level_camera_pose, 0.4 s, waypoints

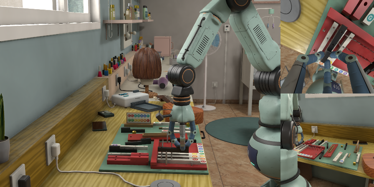R 148 439 1258, 3 100 -1, 10 1 99, 18, tips 0 -17 147, 15 8 145, -14 9 147. Base. Camera 521, 0 20 98, 100 1 0
R537610565503600499510501599018t500500500i500500500m500500500 B500500500

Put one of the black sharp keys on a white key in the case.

R537612565506600496512503599003t500505498i499497500m501497499
